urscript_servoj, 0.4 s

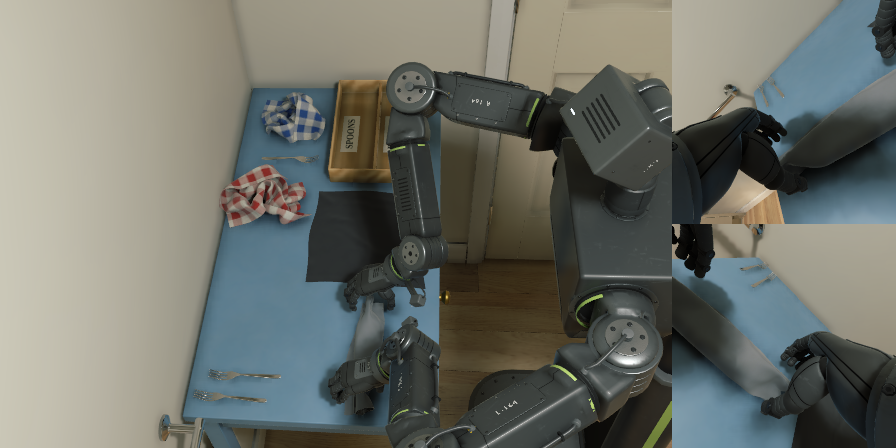R joints 94 24 -129 121 -148 70 -60, 445 -63 817, 2 0 -100, 100 -1 2, 59, tips 12 4 105, 18 75 106, 3 76 106, -11 76 102, -22 73 92. L joints 88 38 -122 122 28 -69 106, 459 114 818, 2 0 -100, -100 1 -2, 60, tips 12 -3 105, 18 -76 106, 3 -76 105, -11 -76 102, -22 -75 92. Torso joints 700. Base. Camera 350 739 2154, 11 -60 -79, -99 -8 -8
servoj([1.6452, 0.4121, -2.2579, 2.1061, -2.5789, 1.2289, -1.0400]) # right
rq_move(69) # right
set_thumb([0.012, 0.004, 0.105]) # right
set_index([0.018, 0.075, 0.106]) # right
set_middle([0.003, 0.076, 0.106]) # right
set_ring([-0.011, 0.076, 0.102]) # right
set_little([-0.022, 0.073, 0.092]) # right
servoj([1.5289, 0.6699, -2.1255, 2.1262, 0.4847, -1.1979, 1.8519]) # left
rq_move(64) # left
set_thumb([0.012, -0.003, 0.105]) # left
set_index([0.018, -0.076, 0.106]) # left
set_middle([0.003, -0.076, 0.105]) # left
set_ring([-0.011, -0.076, 0.102]) # left
set_little([-0.022, -0.075, 0.092]) # left
set_torso([0.700])
set_base([0.000, 0.000, 0.0000])

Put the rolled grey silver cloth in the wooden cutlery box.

servoj([1.5869, 0.3928, -2.2782, 2.0566, -2.6326, 1.2164, -1.0187]) # right
rq_move(66) # right
set_thumb([0.012, 0.003, 0.105]) # right
set_index([0.018, 0.076, 0.106]) # right
set_little([-0.023, 0.077, 0.091]) # right
servoj([1.4837, 0.6452, -2.1553, 2.0773, 0.4263, -1.1717, 1.8883]) # left
rq_move(61) # left
set_index([0.018, -0.077, 0.106]) # left
set_middle([0.003, -0.077, 0.105]) # left
set_little([-0.023, -0.077, 0.090]) # left
set_torso([0.701])
set_base([0.000, 0.000, 0.0001])
